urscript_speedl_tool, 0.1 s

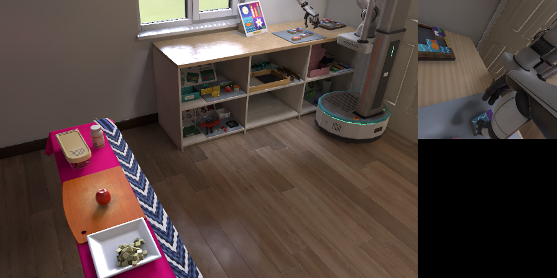R 938 925 3331, 1 100 3, 93 0 -36, 50, tips 21 31 176, 34 102 178, 9 102 178, -14 57 94, -31 55 85. Base. Camera 1005, 0 54 84, 100 -1 0

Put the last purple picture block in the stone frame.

speedl(in_tool([-0.206, -0.009, 0.019, -0.02, -0.01, 1.24]), a=5)
rq_move(162)
set_thumb([0.000, 0.000, 0.000])
set_index([0.000, 0.000, 0.000])
set_middle([0.000, 0.000, 0.000])
set_ring([0.000, 0.000, 0.000])
set_little([0.000, 0.000, 0.000])
set_base([0.000, 0.000, 0.00])
